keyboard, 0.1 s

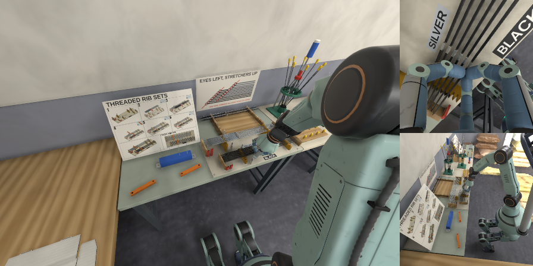R 288 559 410, -14 97 18, 30 21 -93, 1, tips 0 -11 132, 6 4 132, -7 4 133. Base. Head -18 45. Camera 586, 0 71 71, 100 0 0

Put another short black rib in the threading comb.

> z4 thumb 0 -4 1 index 5 3 1 middle -5 3 1
